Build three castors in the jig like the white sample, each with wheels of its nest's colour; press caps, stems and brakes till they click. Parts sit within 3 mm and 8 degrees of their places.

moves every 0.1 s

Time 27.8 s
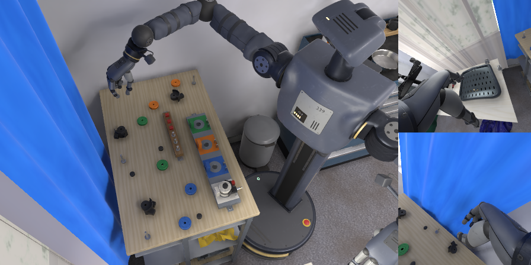C555 R427710440496599484412489454011t515528624i515565625m506544575r490540566l479539560e506676516 L598698294500600500576500565096t515512623i521394624m504394625r487393622l472396602e692680310

R467573515500505498500e488556490
R474579503502502498500e488555483
R481577488503498498500e486551475
R489575477505496498500e486545470
R494567468506494499500e486539466
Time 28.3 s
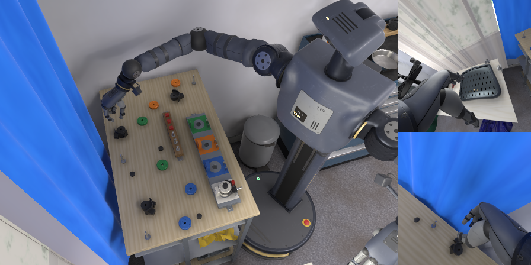C555 R415746441500599486411494456011t515528624i515565625m506544575r490540566l479539560e499704505 L598698294500600500576500565096t515512623i521394624m504394625r487393622l472396602e692680310

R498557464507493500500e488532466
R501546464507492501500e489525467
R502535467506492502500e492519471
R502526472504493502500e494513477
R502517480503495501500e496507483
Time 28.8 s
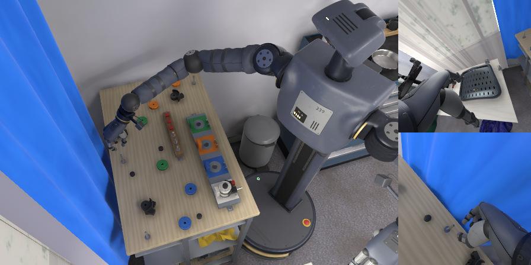C555 R414773423501600498418500443011t515528624i515565625m506544575r490540566l479539560e494717489 L598698294500600500576500565096t515512623i521394624m504394625r487393622l472396602e692680310

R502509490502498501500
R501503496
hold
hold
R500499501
